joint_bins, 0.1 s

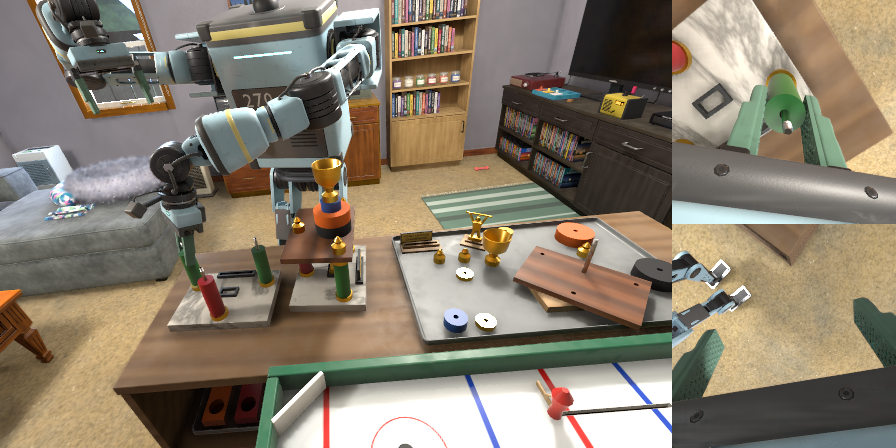R joints 110 66 -67 123 110 -98 0, 362 -266 1200, 13 22 -97, 88 -47 1, 110. L joints 92 -3 -98 56 80 -68 -154, 556 -64 909, 17 -12 -98, -58 -82 0, 29. Torso joints 498. Base. Camera 1020 423 1301, -82 -25 -52, -23 97 -10

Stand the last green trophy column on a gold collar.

128 128 128 128 128 128 128 255 128 128 128 127 128 128 128 62 128 128 128 128
